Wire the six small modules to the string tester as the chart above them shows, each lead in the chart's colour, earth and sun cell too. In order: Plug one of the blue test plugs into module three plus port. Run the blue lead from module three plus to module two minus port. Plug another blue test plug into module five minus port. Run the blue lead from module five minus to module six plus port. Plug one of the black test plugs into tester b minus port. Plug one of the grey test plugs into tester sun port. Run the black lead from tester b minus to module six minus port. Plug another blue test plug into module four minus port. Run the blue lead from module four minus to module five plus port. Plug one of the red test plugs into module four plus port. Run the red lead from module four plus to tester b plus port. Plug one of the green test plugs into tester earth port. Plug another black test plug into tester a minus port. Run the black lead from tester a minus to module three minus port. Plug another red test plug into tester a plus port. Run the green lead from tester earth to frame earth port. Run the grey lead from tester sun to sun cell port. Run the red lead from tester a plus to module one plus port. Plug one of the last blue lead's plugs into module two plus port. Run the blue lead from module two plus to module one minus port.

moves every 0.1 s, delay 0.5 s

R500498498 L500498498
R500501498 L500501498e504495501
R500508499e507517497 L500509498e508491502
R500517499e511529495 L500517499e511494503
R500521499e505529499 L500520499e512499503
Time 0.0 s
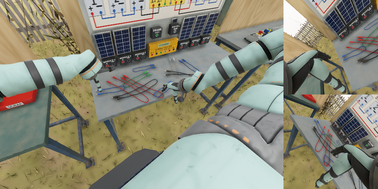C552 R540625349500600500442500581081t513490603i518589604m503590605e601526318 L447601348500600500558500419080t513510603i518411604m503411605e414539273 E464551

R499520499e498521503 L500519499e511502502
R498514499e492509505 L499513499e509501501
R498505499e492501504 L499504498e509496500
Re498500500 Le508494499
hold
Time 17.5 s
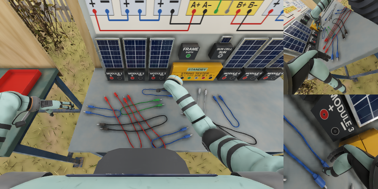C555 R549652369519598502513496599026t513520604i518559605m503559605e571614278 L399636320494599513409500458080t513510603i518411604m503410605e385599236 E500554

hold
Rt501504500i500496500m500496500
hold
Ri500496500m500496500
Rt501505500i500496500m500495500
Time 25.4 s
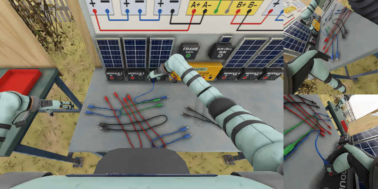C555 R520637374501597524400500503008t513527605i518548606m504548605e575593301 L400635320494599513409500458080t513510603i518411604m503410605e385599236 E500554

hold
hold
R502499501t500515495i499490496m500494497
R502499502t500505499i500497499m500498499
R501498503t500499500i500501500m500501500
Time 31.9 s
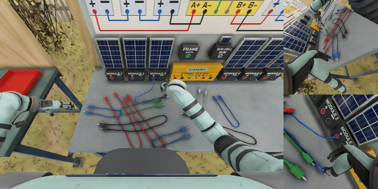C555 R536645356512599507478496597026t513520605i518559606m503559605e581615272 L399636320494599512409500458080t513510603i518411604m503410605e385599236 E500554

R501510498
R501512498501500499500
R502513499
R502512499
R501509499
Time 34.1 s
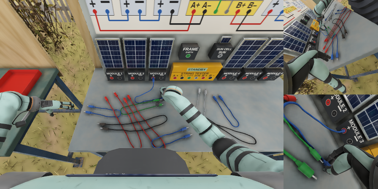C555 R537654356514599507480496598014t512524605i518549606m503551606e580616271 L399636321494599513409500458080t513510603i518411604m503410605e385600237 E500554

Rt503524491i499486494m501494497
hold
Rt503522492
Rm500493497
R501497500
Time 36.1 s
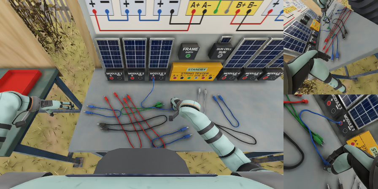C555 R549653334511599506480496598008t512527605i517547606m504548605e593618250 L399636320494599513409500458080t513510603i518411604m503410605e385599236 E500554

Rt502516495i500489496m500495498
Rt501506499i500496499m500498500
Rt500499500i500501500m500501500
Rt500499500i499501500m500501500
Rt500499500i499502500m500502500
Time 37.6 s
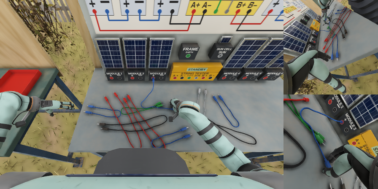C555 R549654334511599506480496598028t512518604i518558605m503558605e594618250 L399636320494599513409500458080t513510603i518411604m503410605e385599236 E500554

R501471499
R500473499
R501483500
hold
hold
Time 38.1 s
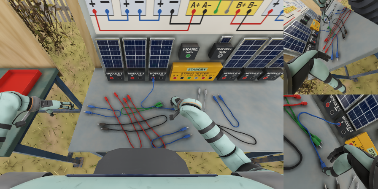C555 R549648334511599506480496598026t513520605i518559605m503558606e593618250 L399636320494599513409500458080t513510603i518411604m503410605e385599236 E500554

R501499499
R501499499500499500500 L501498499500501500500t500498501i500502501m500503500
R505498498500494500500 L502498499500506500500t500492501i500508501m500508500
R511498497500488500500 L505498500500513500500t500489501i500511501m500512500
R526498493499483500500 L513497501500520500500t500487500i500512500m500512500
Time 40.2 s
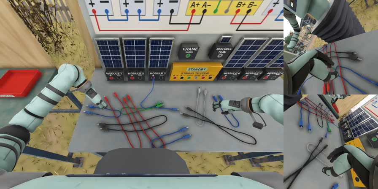C555 R603636321506599513413499549026t513520605i518559605m503558606e633576236 L452630327508599508422501562022t513478604i518443605m504442605e397597278 E500554

L541495504500526500500
L533495504500526500500
L524495502500526499500e537476518
L514496501501522499500e525477514
L505497500501515500500e516483509
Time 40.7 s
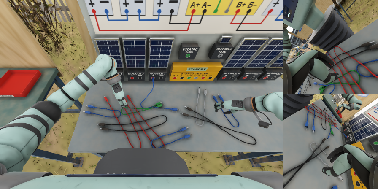C555 R604636320505599513409499542026t513520605i518559605m503558606e633576237 L479628330511599502456503590026t512480604i518441605m504442605e420592298 E500554

L500498499500508500500e508491504
hold
hold
hold
hold
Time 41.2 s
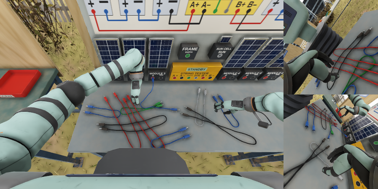C555 R604636320505599513409499542026t513520605i518559605m503558606e632576237 L496626332510599496503504600026t512480604i518441605m504442605e441580309 E500554

hold
hold
R498498498 L498499498
hold
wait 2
B500497500
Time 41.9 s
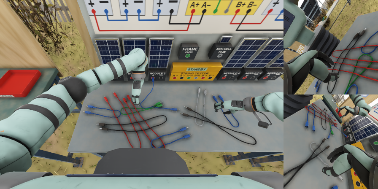C555 R604636320505599513409499542026t513520605i518559605m503558606e632576237 L496626332510599495510504599026t512480604i518441605m504442605e443578310 E500554

B500488500
R500499499 B501475500
R503501499500500500500 B502462501
B502452501
B502446501
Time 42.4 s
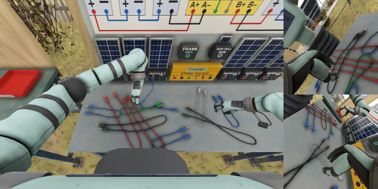C555 R604636320505599513409499542026t513520605i518559605m503558606e632576237 L496626332510599495510504599026t512480604i518441605m504442605e442578310 E500554

B502443501
B502443501
B502446500
B501452500
B501462501
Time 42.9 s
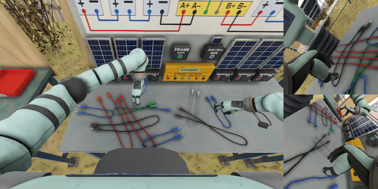C555 R605635320506599513409500542026t513520605i518559605m503558606e638576237 L498626332511599495510504599026t512480604i518441605m504442605e449578311 E500554

B501474501
B501487500
R495496499
hold
hold
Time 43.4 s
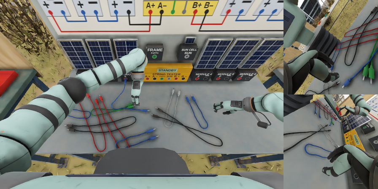C555 R603636320505599513409499542026t513520605i518559605m503558606e631576237 L495626332510599495510504599026t512480604i518441605m504442605e441578310 E500554

L502498498
hold
hold
hold
hold
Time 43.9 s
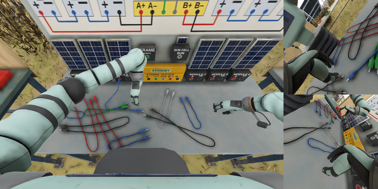C555 R603635320506599513409500542026t513520605i518559605m503558606e632576237 L495626332510599495510504599026t512480604i518441605m504442605e441578310 E500554

hold
L498500499
L499510498
L499521498
L498531499e508514493
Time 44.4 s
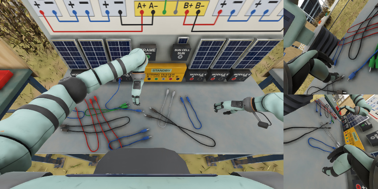C555 R604636320505599513409499542026t513520605i518559605m503558606e632576237 L496626332510599495510504599026t512480604i518441605m504442605e442578311 E500554

L497537499e510515491
L496530499
L497518498
L498508498
hold
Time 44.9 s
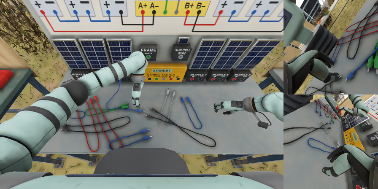C555 R604636320506599513409500542026t513520605i518559605m503558606e632576237 L496631332510599495510504599026t512480604i518441605m504442605e444581309 E500554

hold
hold
hold
L500504500500499500500
L501510500
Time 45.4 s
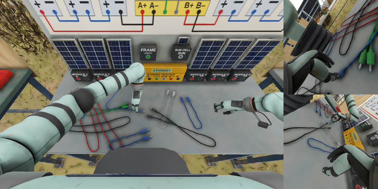C555 R604636320506599513409500542026t513520605i518559605m503558606e632576237 L495645331510599495510504599026t512480604i518441605m504442605e448587306 E500554

L501513499501499500500
L501514498
L499513498
L499509499
L499505499
L499503499
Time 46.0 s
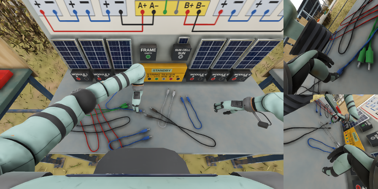C555 R604636320506599513409500542026t513520605i518559605m503558606e632576237 L495647332510599495509504599026t512480604i518441605m504442605e450588305 E500554

hold
hold
hold
Lt500496500i500504500m500504500
hold
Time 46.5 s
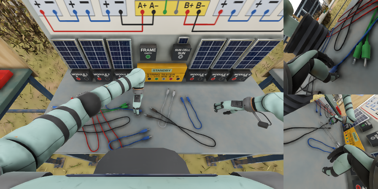C555 R604636320506599513409499542026t513520605i518559605m503558606e632576237 L496654332510599496509503600026t512480604i518441605m504442605e454589303 E500554

Li500504500m500504500
Lt500496500i500504500m500504500
Li500504500m500504500
Lt500496500i500505500m500504500
Lt501495500i500505500m500505500
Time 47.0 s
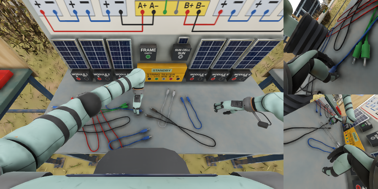C555 R604636320506599513409499542026t513520605i518559605m503558606e632576237 L496654332510599496509503600024t512479604i518442605m504442605e454589303 E500554

Li500505500m500505500
Lt501494500i500505500m500505500
Lt500499500i500505500m500503500
Lt501492498i500504498m500501499
Lt501485495i499508496m500503497
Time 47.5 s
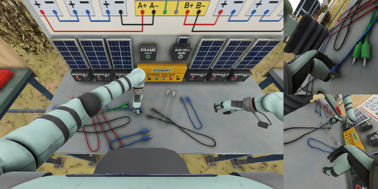C555 R604636320506599513409499542026t513520605i518559605m503558606e632576237 L496654332510599497509503600015t512478605i518449605m504450605e454589303 E500554

Lt502478493i499510495m500505497
hold
Li499511495m500506497
hold
L499498497
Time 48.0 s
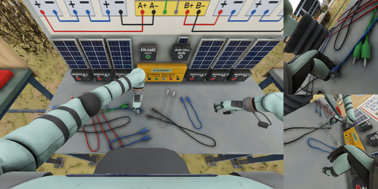C555 R604636320506599513409499542026t513520605i518559605m503558606e632576237 L496654332510599496509503600010t512477605i518454605m504453605e454589303 E500554

L499494498
L499484499500497499500
L498473499500491499500
L492468500500484500500
L485468502500478500500
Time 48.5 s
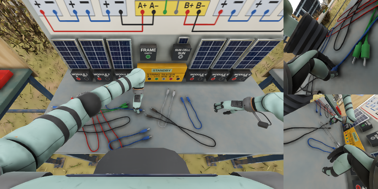C555 R604636320506599513409499542026t513520605i518559605m503558606e632576237 L496654332510599496509503600008t512474604i517453605m503453605e454589303 E500554

L479471505500475499500
L473476508500474499500
L468481511500474499500
L465486513500474500500
L462490515500474500500
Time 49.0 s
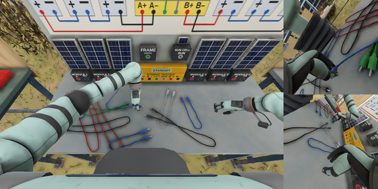C555 R604636320505599513409499542026t513520605i518559605m503558606e632576237 L494643332511599499491502600008t512474604i516453605m503453605e443589305 E500554

L460493517500474500500
L460497519500474500500
L461500521500474500500
L462502522500474500500
L465504523501474500500
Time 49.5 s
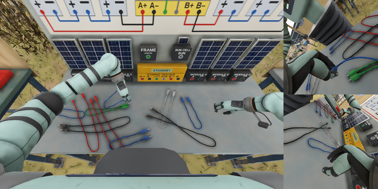C555 R604636320505599513409499542026t513520605i518559605m503558606e632576237 L478632339510599505444501583008t512474604i516453605m503453605e420587302 E500554

L470506524501475501500
L476507526501475501500
L483508525501476501500
L490508523501478501500
L496506519501485500500
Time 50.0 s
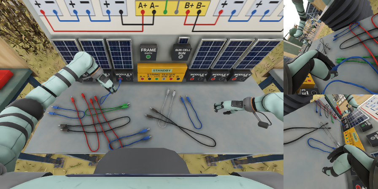C555 R604636320505599513409499542026t513520605i518559605m503558606e633576237 L459632349507599509413502550008t512474604i516453605m503453605e406587295 E500554

L499501513501494500500t501481493i500512495m501506498
L500499506
hold
hold
hold
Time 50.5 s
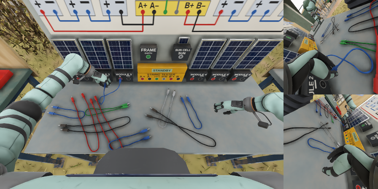C555 R604636320506599513409500542026t513520605i518559605m503558606e633576237 L446637365501599511400500503008t512474604i516453605m503453605e404587293 E500554

L500498499
L502499501501502500500
L503499502501504500500
L502499502
L501499502501501500500
L500498501
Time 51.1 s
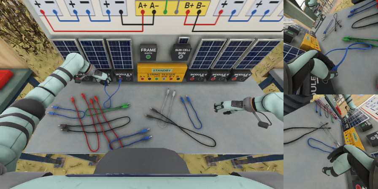C555 R604636320506599513409499542026t513520605i518559605m503558606e633576237 L446637367500599512400500500008t512474604i516453605m503453605e406587295 E500554

L499498501
L499498502
L499498502
L499499502
L499499502
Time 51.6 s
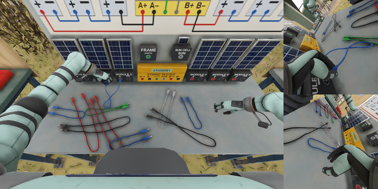C555 R604636320506599513409500542026t513520605i518559605m503558606e632576237 L448638369501599513400500504008t512474604i516453605m503453605e409587296 E500554

L499499502
L499498503
L500498504
L499499499
Lt499482493
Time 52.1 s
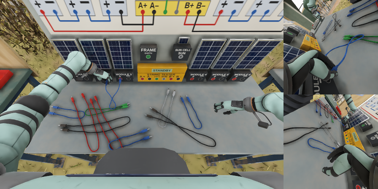C555 R604636320506599513409500542026t513520605i518559605m503558606e633576237 L448637370501599513400500504008t512474604i516453605m503453605e410586298 E500554

L499499499
hold
hold
hold
hold
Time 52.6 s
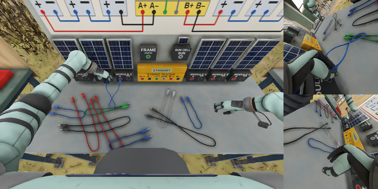C555 R604636320505599513409499542026t513520605i518559605m503558606e632576237 L448637372501599513400500504008t512474604i516453605m503453605e411585299 E500554

hold
L500499501
L500499502
L499498503
L499498505
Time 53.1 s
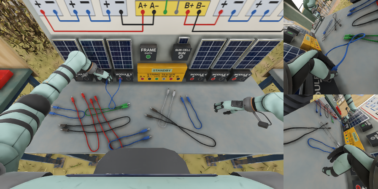C555 R604636320506599513409499542026t513520605i518559605m503558606e633576237 L448637371501599513400500504008t512474604i516453605m503453605e411586299 E500554

hold
hold
hold
hold
hold
hold
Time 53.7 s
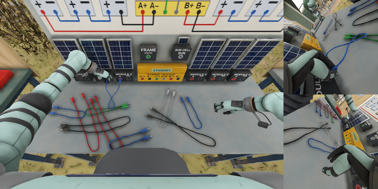C555 R604636320506599513409499542026t513520605i518559605m503558606e633576237 L448637373501599513400500504008t512474604i516453605m503453605e412585300 E500554

L499499502t499487496i500509497m500505498
Lt499496499i500503499m500501499
L499498503t500501500i500499500m500499500
Lt500501500i500499500m500499500
L498499497499498500500t499502500i500498500m500498500
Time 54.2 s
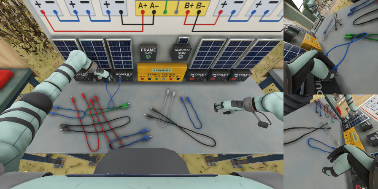C555 R604636320506599513409499542026t513520605i518559605m503558606e633576237 L448637373501599513400500504008t512474604i516453605m503453605e412585300 E500554

L497500491499496501500t499502500i500498500m500497500
L497499492t499504500i499496500m500496500
L498498495t500502500
Lt500499500i500497500m500496500
L499499499499500499500i501498500
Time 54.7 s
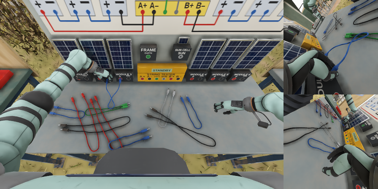C555 R604636320506599513409499542026t513520605i518559605m503558606e632576237 L448637374501599513400500504012t513476604i517451606m503451605e413584301 E500554

hold
L500499500500500500500i501499500
hold
Lt500497500i501504500m500503500
L498498498t500495500i501506500m500506500
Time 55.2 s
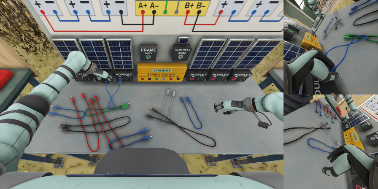C555 R604635320506599513409500542026t513520605i518559605m503558606e633576237 L447637371499599513400499500019t512478604i516447606m503447605e410586298 E500554

Li500506500
L499498499t500495500i500506500m500506500
Lt500501500i500506499m500501499
Lt501486495i499510496m501506497
Lt503472487i499517491m501510494
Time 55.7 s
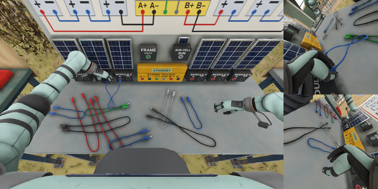C555 R604636320506599513409499542026t513520605i518559605m503558606e633576236 L447638371500599512400500500018t513476604i517446606m503445606e410586298 E500554

Lt505467482i498519489m501512494
Lt505466481i500522488m501513494
L497498504t507465480i501523487m501513493
L496498506501500500500m500514493
L496498507t505466480
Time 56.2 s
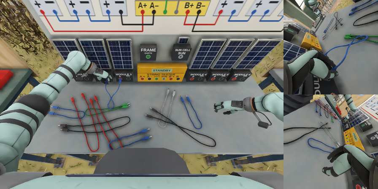C555 R604636320506599513409499542026t513520605i518559605m503558606e632576237 L447637371500599512400500500009t513473605i518453606m503450605e410586298 E500554

L496498509
L495499512
L494499514
L494499513
hold
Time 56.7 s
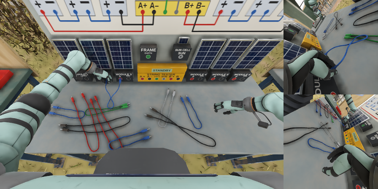C555 R604635320506599513409499542026t513520605i518559605m503558606e633576237 L446637372500599512400500501006t513470604i519453605m505450605e411585300 E500554

L496499509
L498499509
L500499504
L501499499
L501499498
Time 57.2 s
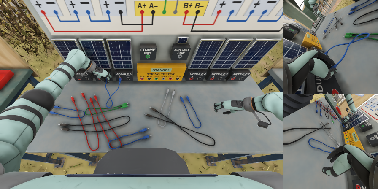C555 R603635321505599513409499542026t513520605i518559605m503558606e632576239 L445637375500599512400500501005t514467603i520450605m504447606e413583303 E500554

hold
hold
hold
R496496502500494500500 L500497500t503476488i498520491m501512495
R491495508500488500500 Lt501491497i499507498m500504499
